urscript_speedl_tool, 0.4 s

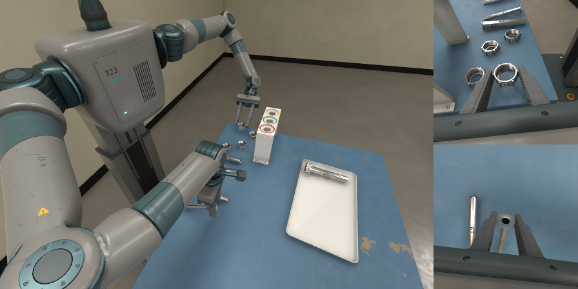R -33 615 348, 0 100 0, -33 0 -94, 36. L 111 643 865, -30 55 -78, -93 0 36, 51. Base. Camera 690, -3 68 74, 100 4 0

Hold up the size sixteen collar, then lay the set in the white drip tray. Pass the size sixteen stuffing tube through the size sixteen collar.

speedl(in_tool([-0.016, -0.003, -0.234, 0.00, 0.00, 0.00]), a=5) # right
rq_move(187) # right
speedl(in_tool([0.191, -0.030, -0.009, -0.07, 0.02, 0.04]), a=5) # left
rq_move(173) # left
set_base([0.000, 0.000, 0.000])
